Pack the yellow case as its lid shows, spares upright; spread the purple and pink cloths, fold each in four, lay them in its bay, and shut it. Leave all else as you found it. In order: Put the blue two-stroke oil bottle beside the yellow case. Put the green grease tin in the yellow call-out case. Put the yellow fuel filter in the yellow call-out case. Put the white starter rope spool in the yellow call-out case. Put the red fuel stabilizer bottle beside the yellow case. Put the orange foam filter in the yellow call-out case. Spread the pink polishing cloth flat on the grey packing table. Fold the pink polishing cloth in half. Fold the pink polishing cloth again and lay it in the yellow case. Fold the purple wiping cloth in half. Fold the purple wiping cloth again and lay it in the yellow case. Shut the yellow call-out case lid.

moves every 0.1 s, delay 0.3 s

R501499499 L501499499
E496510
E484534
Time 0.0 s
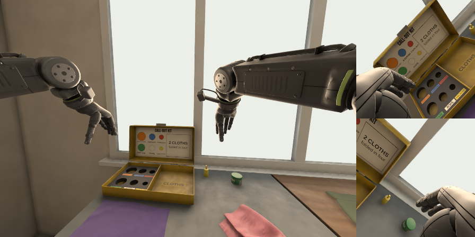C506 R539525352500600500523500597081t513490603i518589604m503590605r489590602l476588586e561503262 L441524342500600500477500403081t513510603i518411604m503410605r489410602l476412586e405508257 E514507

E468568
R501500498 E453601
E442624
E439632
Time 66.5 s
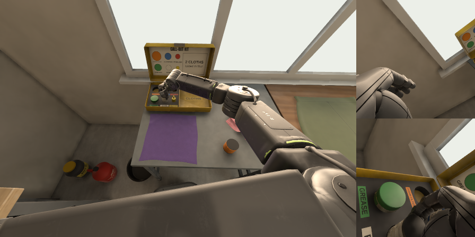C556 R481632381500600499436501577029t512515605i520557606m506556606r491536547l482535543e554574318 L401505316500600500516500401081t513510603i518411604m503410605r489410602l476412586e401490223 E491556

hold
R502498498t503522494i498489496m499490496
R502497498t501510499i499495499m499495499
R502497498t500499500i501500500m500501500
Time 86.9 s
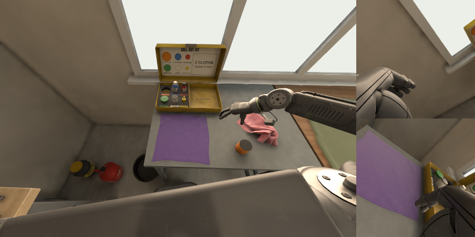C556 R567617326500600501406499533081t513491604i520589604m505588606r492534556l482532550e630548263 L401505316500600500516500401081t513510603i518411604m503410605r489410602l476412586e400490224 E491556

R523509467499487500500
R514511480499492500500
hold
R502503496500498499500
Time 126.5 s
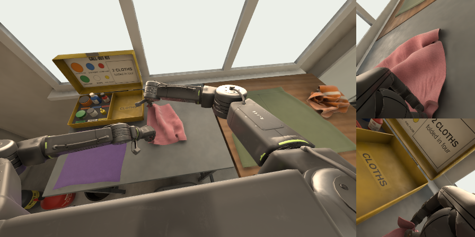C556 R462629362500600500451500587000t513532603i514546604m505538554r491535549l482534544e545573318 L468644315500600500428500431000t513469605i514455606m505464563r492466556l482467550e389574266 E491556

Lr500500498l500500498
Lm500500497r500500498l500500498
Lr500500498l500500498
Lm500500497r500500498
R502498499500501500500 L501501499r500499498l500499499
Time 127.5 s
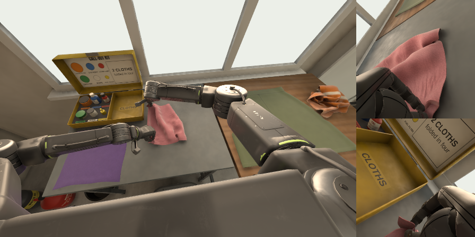C556 R463628361501600500452500588000t513532603i514546604m505538554r491535549l482534544e546573318 L468643315500600499428499430000t513468605i515456606m505463554r492466549l482466545e389573267 E491556

R534467497500506500500 L541445499500501500500
R543468500500506500500 L548452501500502500500
R550469502499505500500e544479501 L554459502r500499500e538487544
R556470503499505500500e548473499 L559465502500503500500
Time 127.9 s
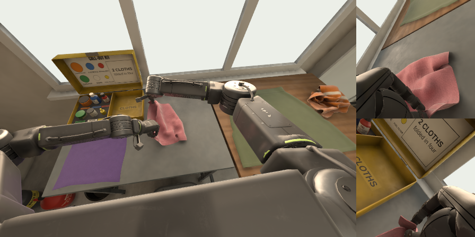C556 R468619360500600500457500590000t513532603i514546604m505538554r491535549l482534544e552569320 L476627314500600500428500430000t513468605i515456606m505463554r491465548l482465544e391568272 E491556

R559471503499505499500e551472495 L562468503
R561472503500505499500e549469492 L563469503501503500500
R560472504500505499500e548472488 L563470503501503500500
R560472504499504500500e548474484 L562470503501503499500
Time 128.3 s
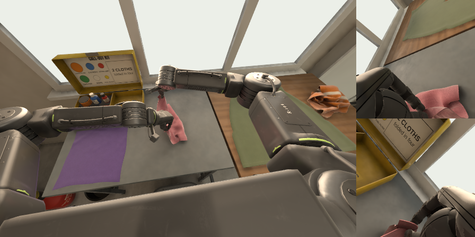C556 R483609361499600500463499593000t513532603i514546604m505538554r491535549l482534544e567562320 L493612315500600500427499432000t513468605i515456606m505463554r491464548l482465544e402563286 E491556

R560472504499504500500 L562470503500503499500
R560472504499504500500 L562470503500503499500e559484519
R560472503500505499500 L562470503e560472515
R559471503500505499500 L561470503501503499500e560465511
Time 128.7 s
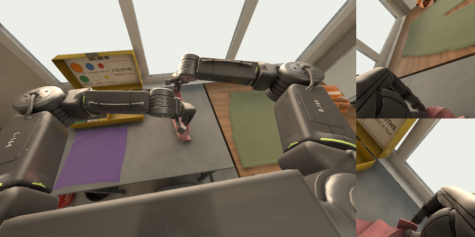C556 R504599363500600501469499595000t513532603i514546604m505538554r491535549l482534544e584552317 L514602317499600500424499434000t513468605i515456606m505463554r491464548l482465544e421559299 E491556

R558472503500505499500 L560471503501503499500e558459505
R556473504500504500500 L558472503e556467500
R551474504500504500500 L554473503501502499500e553476496
R542479503 L543478502501502499500e543487495
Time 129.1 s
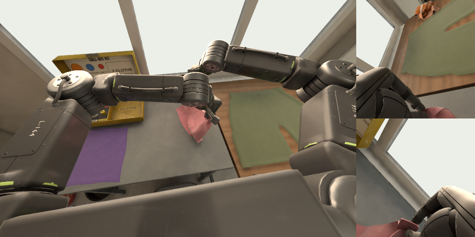C556 R524591364499600500474500597000t513532603i514546604m505538554r491535549l482534544e599548308 L536592319499600499422499437000t513468605i515456606m505463554r491464548l482465544e442551305 E491556

R530485501499503499500 L531484501e532486494
R516491500 L517490501
R506496499
hold
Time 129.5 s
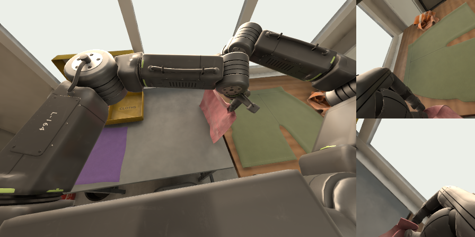C556 R542581366499600500478500598000t513532603i514546604m505538554r491535549l482534544e609545299 L555583320499600500421499439000t513468605i515456606m505463554r491464548l482465544e460541305 E491556

hold
hold
hold
R499499499
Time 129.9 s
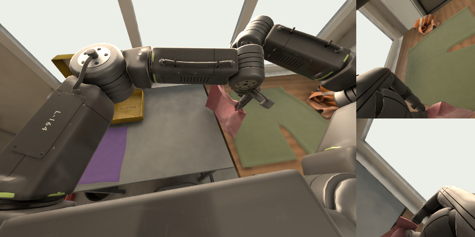C556 R547579367500600499480501598000t513532603i514546604m505538554r491535549l482534544e611544298 L559580321500600500420500440000t513468605i515456606m505463554r491464548l482465544e465538304 E491556

hold
L497499498
hold
hold
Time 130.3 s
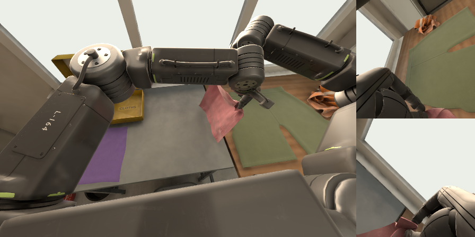C556 R547579367500600499480501598000t513532603i514546604m505538554r491535549l482534544e611544298 L559580321500600500420500440000t513468605i515456606m505463554r491464548l482465544e465538304 E491556

hold
hold
hold
hold
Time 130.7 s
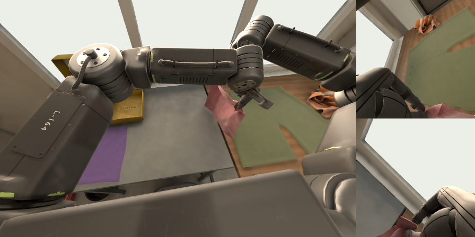C556 R547579367500600499480501598000t513532603i514546604m505538554r491535549l482534544e611544298 L559580320500600500420500440000t513468605i515456606m505463554r491464548l482465544e464538304 E491556

hold
hold
hold
hold
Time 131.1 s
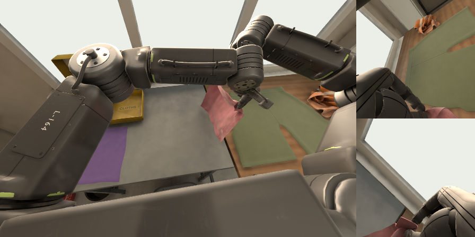C556 R547579367500600499480501598000t513532603i514546604m505538554r491535549l482534544e611544298 L559580320500600500420500440000t513468605i515456606m505463554r491464548l482465544e464538304 E491556

hold
hold
hold
hold
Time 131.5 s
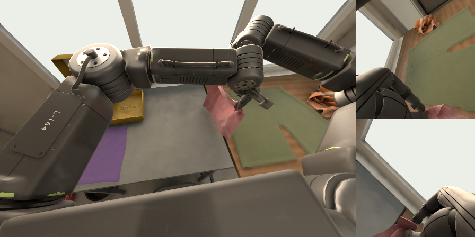C556 R547579367500600499480501598000t513532603i514546604m505538554r491535549l482534544e611544298 L559580320500600500420500440000t513468605i515456606m505463554r491464548l482465544e464538304 E491556

hold
hold
hold
hold
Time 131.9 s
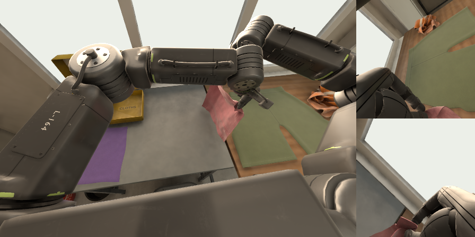C556 R547579367500600499480501598000t513532603i514546604m505538554r491535549l482534544e611544298 L559580320500600500420500440000t513468605i515456606m505463554r491464548l482465544e464538304 E491556

hold
hold
hold
hold
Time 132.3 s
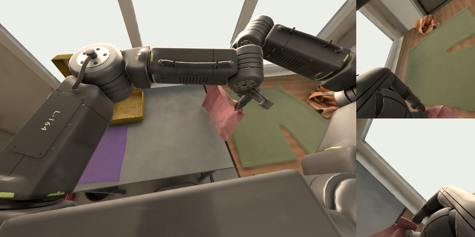C556 R547579367500600499480501598000t513532603i514546604m505538554r491535549l482534544e611544298 L559580320500600500420500440000t513468605i515456606m505463554r491464548l482465544e464538304 E491556

hold
hold
hold
hold
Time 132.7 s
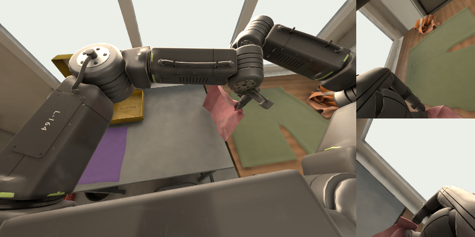C556 R547579367500600499480501598000t513532603i514546604m505538554r491535549l482534544e611544298 L559580320500600500420500440000t513468605i515456606m505463554r491464548l482465544e464538304 E491556

hold
hold
hold
hold
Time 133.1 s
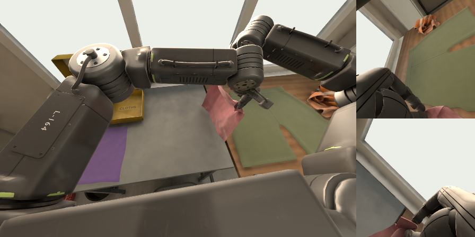C556 R547579367500600499480501598000t513532603i514546604m505538554r491535549l482534544e611544298 L559580320500600500420500440000t513468605i515456606m505463554r491464548l482465544e464538304 E491556

hold
hold
hold
hold
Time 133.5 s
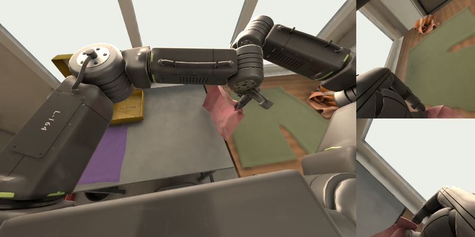C556 R547579367500600499480501598000t513532603i514546604m505538554r491535549l482534544e611544298 L559580320500600500420500440000t513468605i515456606m505463554r491464548l482465544e464538304 E491556

hold
hold
hold
hold
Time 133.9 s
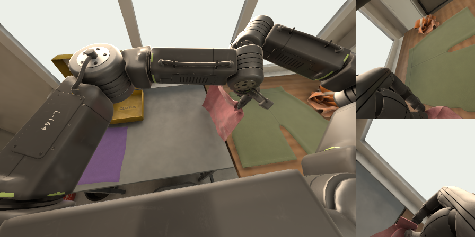C556 R547579367500600499480501598000t513532603i514546604m505538554r491535549l482534544e611544298 L559580320500600500420500440000t513468605i515456606m505463554r491464548l482465544e464538304 E491556

hold
hold
hold
hold
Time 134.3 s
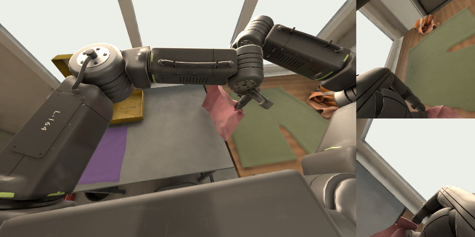C556 R547579367500600499480501598000t513532603i514546604m505538554r491535549l482534544e611544298 L559580320500600500420500440000t513468605i515456606m505463554r491464548l482465544e464538304 E491556

hold
hold
hold
R486504497 L486504497
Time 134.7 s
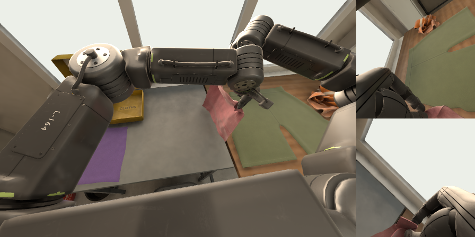C556 R547579367500600499480501598000t513532603i514546604m505538554r491535549l482534544e611544298 L559580320500600500420500440000t513468605i515456606m505463554r491464548l482465544e464538304 E491556

R472509495 L472508495
R455515492 L455513493
R444518491e472500526 L444516492
R438519489e465495529 L438518490
R436519489e461489529 L436518489
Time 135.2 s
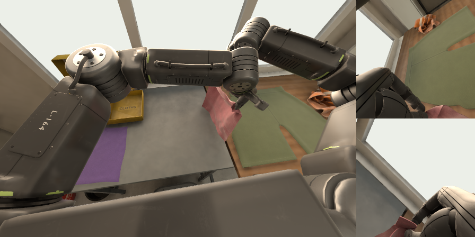C556 R543580366500600499480501598000t513532603i514546604m505538554r491535549l482534544e608544300 L555581320500600501420500440000t513468605i515456606m505463554r491464548l482465544e460538305 E491556

R436518488e454484529 L435517489
R437518489e451485527 L435518489
R438522489e448492525 L437522489
R440527490e446496522 L439528490
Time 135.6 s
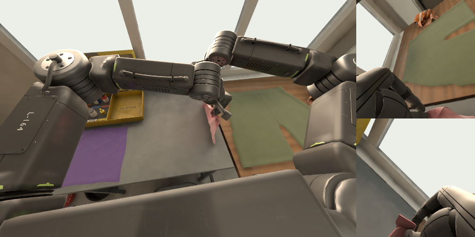C556 R524587363500600499480501598000t513532603i514546604m505538554r491535549l482534544e598543309 L536587317501600501420501440000t513468605i515456606m505463554r491464548l482465544e441542305 E491556

R444534491e446504519 L444535491
R449540492 L448541491
R454544492 L454545491
R459547492 L458547492
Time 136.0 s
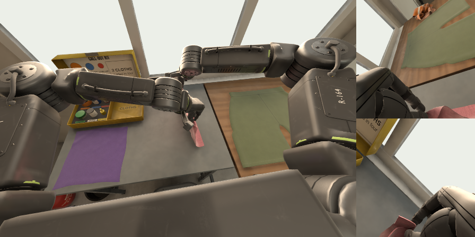C556 R503595360500600499480501598000t513532603i514546604m505538554r491535549l482534544e580539318 L515595314501600501420501440000t513468605i515456606m505463554r491464548l482465544e421546300 E491556

R463548493 L463548493e469523474
R467548494 L466548494
R470548494 L469548494
R472547495501500501500 L471547495
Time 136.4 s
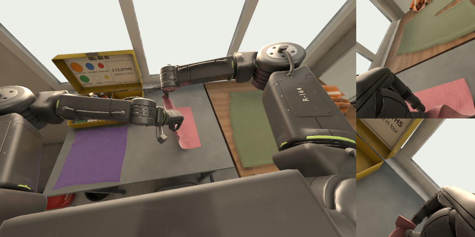C556 R486609357501600499480501598000t513532603i514546604m505538554r491535549l482534544e564545322 L499609311501600501420501440000t513468605i515456606m505463554r491464548l482465544e405555290 E491556

R474546495 L474545495500500501500
R476543496 L475542495
R480537496 L478536495
R483530496 L481530496
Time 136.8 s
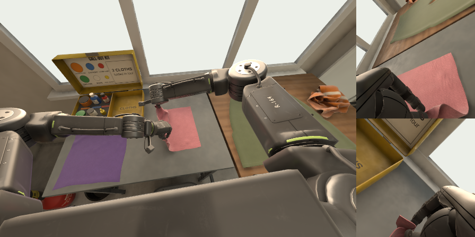C556 R475626355500600499480501598000t513532603i514546604m505538554r491535549l482534544e551557322 L487626309500600500420501440000t513468605i515456606m505463554r491464548l482465544e397563281 E491556

R487522497 L486522497
R491515498 L491515497
R496508499 L495508498
hold
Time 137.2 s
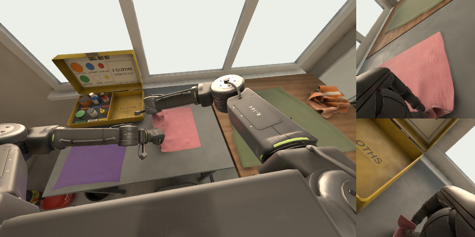C556 R467640354500600500480500598000t513532603i514546604m505538554r491535549l482534544e542567319 L479640308500600500420500440000t513468605i515456606m505463554r491464548l482465544e393569275 E491556

L501501499
hold
hold
hold
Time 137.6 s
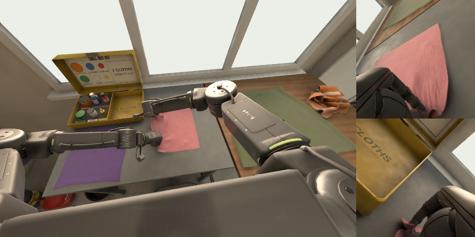C556 R465644354500600500480500598000t513532603i514546604m505538554r491535549l482534544e539570318 L476644308500600500420500440000t513468605i515456606m505463554r491464548l482465544e392570273 E491556

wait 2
R500500500t500502500i500498500 L500501499i500509497
R500500502t500497501i499504501m500500501r500500501l500500501 L499501498t500498499i499501499m500500502r500500501l500500501
R500501503t499487502i498513502m500499504r500500503l501499503 L498501497t500511500i498487500m500501506r500502503l501502503
R500500504t499482501i498518501m500499507r500499503l501498504 L497501497t500518500i498478501m500501507r500502506l501502505
R500500503t500483501i499517501r500498504l500499504 L497501496t500520500i499478499m500500506l500501504
R500501504t500486500i499513500m500500504l500500503 L497501497t500516499i499481498m500500502r500500504l500500503
